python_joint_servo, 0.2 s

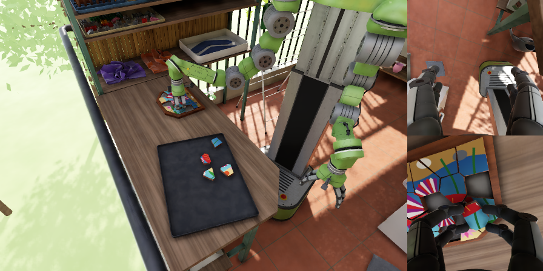R joints 46 13 23 76 122 147 17, 403 -527 39, 0 1 -100, 53 85 1, 28, tips 19 -25 131, 18 19 131, -18 26 130, -18 -19 131. L joints 17 -26 53 86 61 -148 134, 396 290 39, 0 0 -100, 0 -100 0, 126, tips 18 74 147, 18 -74 147, -18 -74 147, -18 74 147. Torso joints 684. Base. Camera 1077 291 872, -51 -48 -72, -68 73 -1
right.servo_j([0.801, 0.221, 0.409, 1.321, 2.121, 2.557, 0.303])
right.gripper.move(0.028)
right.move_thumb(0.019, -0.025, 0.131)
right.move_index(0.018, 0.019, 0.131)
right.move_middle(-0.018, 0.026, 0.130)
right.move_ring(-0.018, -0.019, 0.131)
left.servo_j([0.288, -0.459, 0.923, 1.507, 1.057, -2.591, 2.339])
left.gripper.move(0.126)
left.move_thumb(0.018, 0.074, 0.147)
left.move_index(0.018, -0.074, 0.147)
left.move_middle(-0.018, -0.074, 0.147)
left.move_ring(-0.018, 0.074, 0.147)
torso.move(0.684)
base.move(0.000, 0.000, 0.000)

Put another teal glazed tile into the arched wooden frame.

right.servo_j([0.847, 0.284, 0.348, 1.292, 2.173, 2.486, 0.390])
right.gripper.move(0.014)
right.move_thumb(0.019, -0.016, 0.127)
right.move_index(0.018, 0.006, 0.124)
right.move_middle(-0.018, 0.012, 0.125)
right.move_ring(-0.018, -0.006, 0.124)
left.servo_j([0.288, -0.459, 0.923, 1.506, 1.056, -2.591, 2.339])
